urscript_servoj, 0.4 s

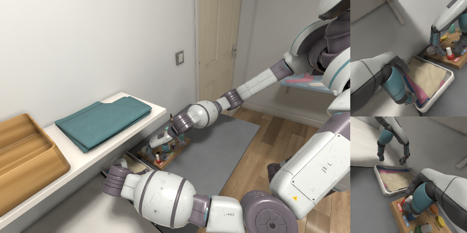R joints 70 6 -62 83 10 -69 49, 790 207 77, 16 4 -99, 95 27 17, 27, tips 22 34 153, 30 81 154, 6 82 154. L joints 66 39 -29 64 82 -59 -48, 885 377 95, 15 -14 -98, -71 67 -20, 74, tips 21 -10 153, 30 -105 155, 5 -105 154. Torso joints 483. Base. Camera 474 752 755, 27 -78 -57, -96 -27 -9
servoj([1.2135, 0.0998, -1.0866, 1.4539, 0.1667, -1.2061, 0.8558]) # right
rq_move(197) # right
set_thumb([0.022, 0.034, 0.153]) # right
set_index([0.030, 0.081, 0.154]) # right
set_middle([0.006, 0.082, 0.154]) # right
servoj([1.1479, 0.6885, -0.5090, 1.1204, 1.4317, -1.0301, -0.8364]) # left
rq_move(96) # left
set_thumb([0.021, -0.010, 0.153]) # left
set_index([0.030, -0.105, 0.155]) # left
set_middle([0.005, -0.105, 0.154]) # left
set_torso([0.483])
set_base([0.000, 0.000, 0.0000])

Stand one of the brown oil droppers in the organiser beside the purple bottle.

servoj([1.2285, 0.1040, -1.0718, 1.4837, 0.1887, -1.2369, 0.8361]) # right
rq_move(198) # right
servoj([1.1474, 0.6889, -0.5091, 1.1218, 1.4314, -1.0300, -0.8356]) # left
rq_move(95) # left
